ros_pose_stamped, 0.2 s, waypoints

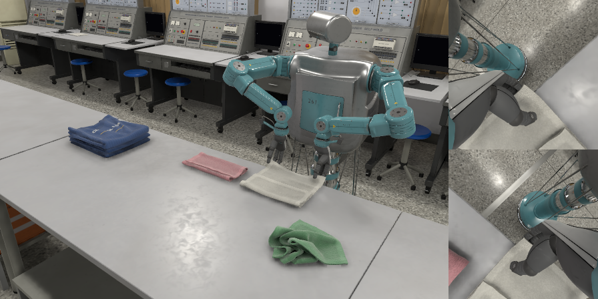R 392 -101 829, 66 -1 -75, -75 0 -66, 40, tips 15 19 124, 21 75 125, 4 74 126. L 396 120 828, 67 -1 -75, 75 -2 67, 41, tips 15 -19 125, 21 -75 126, 4 -74 125. Base. Camera 1721 642 1598, -72 -55 -42, -60 80 0
right_pose: {position: {x: 0.3924, y: -0.1011, z: 0.8289}, orientation: {x: -0.658, y: 0.664, z: -0.254, w: 0.249}}
right_gripper: {position: 0.0403}
right_thumb: {thumb_x: 0.0154, thumb_y: 0.0190, thumb_z: 0.1241}
right_index: {index_x: 0.0210, index_y: 0.0746, index_z: 0.1254}
right_middle: {middle_x: 0.0042, middle_y: 0.0739, middle_z: 0.1256}
left_pose: {position: {x: 0.3962, y: 0.1197, z: 0.8282}, orientation: {x: 0.667, y: 0.654, z: 0.250, w: 0.254}}
left_gripper: {position: 0.0409}
left_thumb: {thumb_x: 0.0155, thumb_y: -0.0185, thumb_z: 0.1245}
left_index: {index_x: 0.0212, index_y: -0.0745, index_z: 0.1255}
left_middle: {middle_x: 0.0039, middle_y: -0.0743, middle_z: 0.1252}
base: {forward: 0.0000, left: 0.0000, turn_left: 0.000}

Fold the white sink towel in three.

right_pose: {position: {x: 0.3910, y: -0.1014, z: 0.8289}, orientation: {x: -0.658, y: 0.664, z: -0.254, w: 0.249}}
right_gripper: {position: 0.0327}
right_thumb: {thumb_x: 0.0154, thumb_y: 0.0211, thumb_z: 0.1241}
right_index: {index_x: 0.0210, index_y: 0.0696, index_z: 0.1253}
right_middle: {middle_x: 0.0042, middle_y: 0.0679, middle_z: 0.1256}
left_pose: {position: {x: 0.3948, y: 0.1195, z: 0.8282}, orientation: {x: 0.667, y: 0.654, z: 0.250, w: 0.254}}
left_gripper: {position: 0.0323}
left_thumb: {thumb_x: 0.0155, thumb_y: -0.0225, thumb_z: 0.1245}
left_index: {index_x: 0.0212, index_y: -0.0685, index_z: 0.1256}
left_middle: {middle_x: 0.0039, middle_y: -0.0693, middle_z: 0.1252}
